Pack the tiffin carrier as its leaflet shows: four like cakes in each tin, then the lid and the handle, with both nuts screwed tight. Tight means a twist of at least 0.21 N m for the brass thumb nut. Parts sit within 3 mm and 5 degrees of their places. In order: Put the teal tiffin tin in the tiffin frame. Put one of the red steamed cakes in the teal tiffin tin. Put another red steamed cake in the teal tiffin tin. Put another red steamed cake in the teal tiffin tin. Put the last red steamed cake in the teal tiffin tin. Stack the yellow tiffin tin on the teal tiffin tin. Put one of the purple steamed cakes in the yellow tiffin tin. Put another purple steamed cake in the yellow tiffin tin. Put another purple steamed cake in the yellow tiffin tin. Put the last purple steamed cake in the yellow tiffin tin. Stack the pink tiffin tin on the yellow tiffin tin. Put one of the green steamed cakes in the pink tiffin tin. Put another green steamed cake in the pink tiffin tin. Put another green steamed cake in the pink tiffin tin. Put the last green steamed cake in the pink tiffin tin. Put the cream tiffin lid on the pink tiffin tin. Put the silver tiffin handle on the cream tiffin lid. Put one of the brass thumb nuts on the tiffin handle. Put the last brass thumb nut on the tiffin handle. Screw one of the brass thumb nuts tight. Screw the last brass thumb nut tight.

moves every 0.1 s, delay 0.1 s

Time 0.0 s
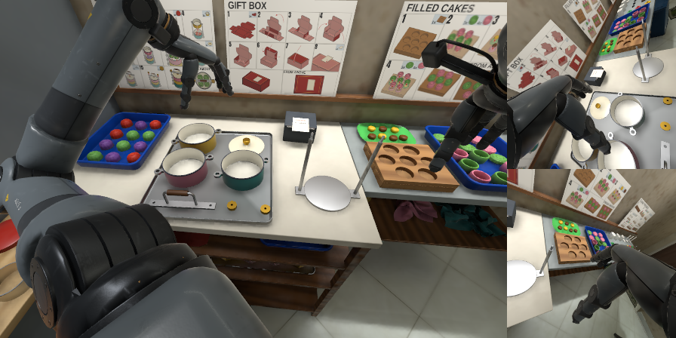C543 R583557323500600500574500567096t517487622i529606624m506607625r482607621e605525227 L473558371499600499425499434096t517513622i529394623m506393625r482393621e407570310 E549544

hold
B500500503
B500500509
B500500519
L499500500 B499500530
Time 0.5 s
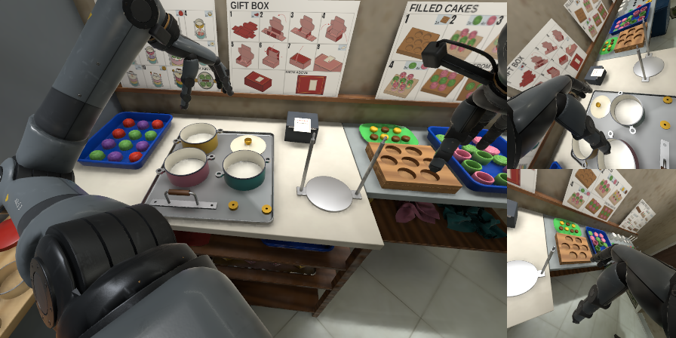C543 R583557323500600500574500567096t517487622i529606624m506607625r482607621e605525226 L473558371499600499425499434096t517513622i529394623m506393625r482393621e407570311 E549544

R498500501 L498500500 B499500539
B499500547
B500500553
L499500500 B499500560
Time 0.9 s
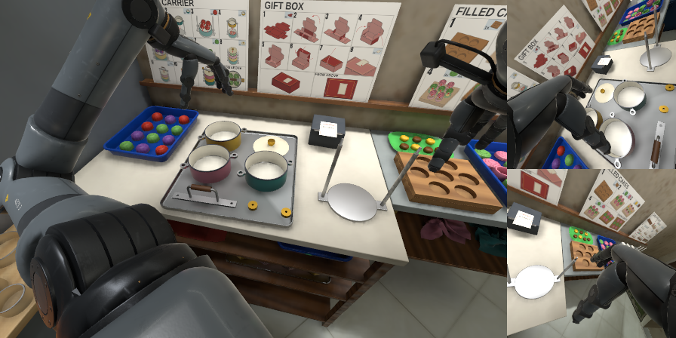C543 R583557323500600500574500567096t517487622i529606624m506607625r482607621e605525224 L473558371499600499425499434096t517513622i529394623m506393625r482393621e409570312 E549544

B499500566
R499499500 B499500572
R498499500 B499500576
B499500579
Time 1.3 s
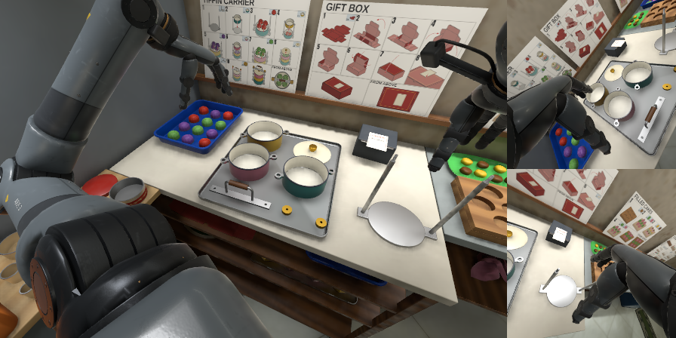C543 R583557323500600500574500567096t517487622i529606624m506607625r482607621e605525224 L472558371499600499425499434096t517513622i529394623m506393625r482393621e409570312 E549544

B499500582
B499500582
B498500582
B498500580
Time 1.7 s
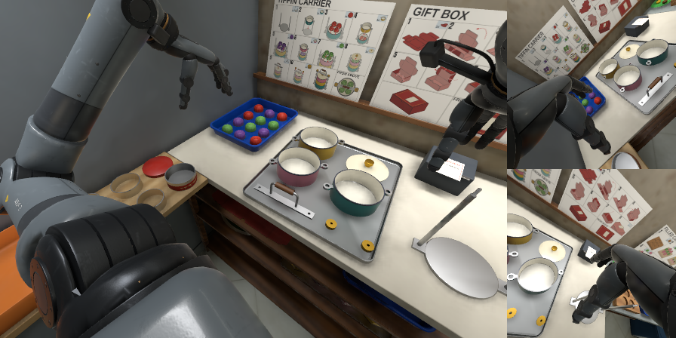C543 R583557323500600500574500567096t517487622i529606624m506607625r482607621e605525227 L472558371499600499425499434096t517513622i529394623m506393625r482393621e407570310 E549544

L499499499 B499500577
B499500574
B499500569
L501500499 B499500564
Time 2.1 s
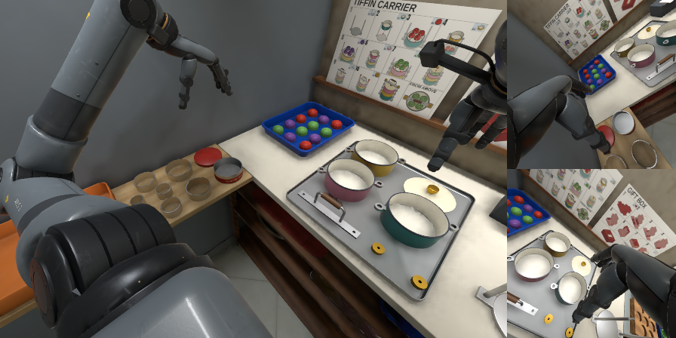C543 R583557323500600500574500567096t517487622i529606624m506607625r482607621e605525224 L472558371500600499425499434096t517513622i529394623m506393625r482393621e409570312 E549544

B499500557
B499500549
R501500499 L501499500 B500500541
B500500532
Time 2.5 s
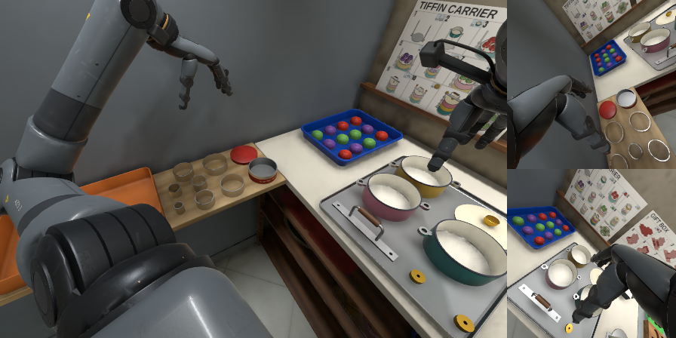C543 R583557323500600500574500567096t517487622i529606624m506607625r482607621e605525225 L472558370500600499425499434096t517513622i529394623m506393625r482393621e408570311 E549544

L502500500 B499500523
R501500499 B499500514
R501499498 L501499499
hold
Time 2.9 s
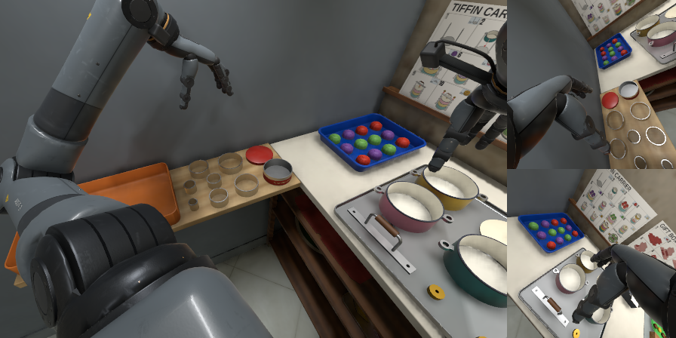C543 R583557323500600500574500567096t517487622i529606624m506607625r482607621e605525227 L473558371500600499425499434096t517513622i529394623m506393625r482393621e407570310 E549544

L502500500
hold
hold
hold
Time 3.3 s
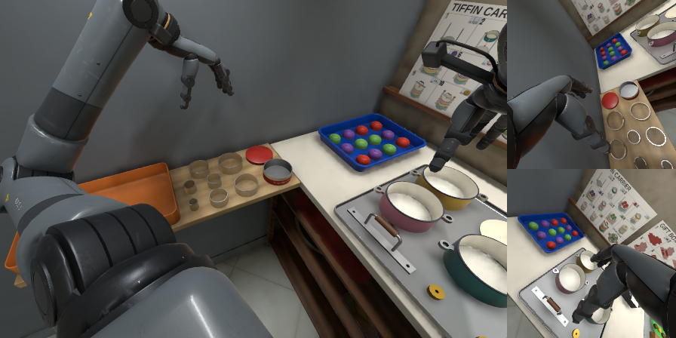C543 R583557323500600500574500567096t517487622i529606624m506607625r482607621e605525227 L473558371499600499425499434096t517513622i529394623m506393625r482393621e407570310 E549544

B501500498
B509500489
B524499472
R504502501 L505501502 B538498454
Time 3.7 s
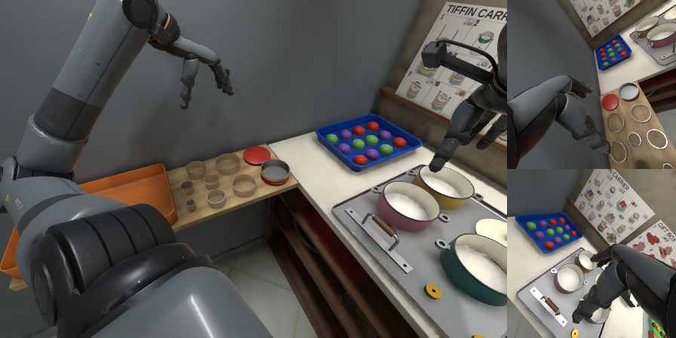C543 R584557323501600500574499567096t517487622i529606624m506607625r482607621e606525228 L473558371500600500425500434096t517513622i529394623m506393625r482393621e406570309 E549544

B547498443
B553497438
R502500499 L502499499 B552497438
B547497444
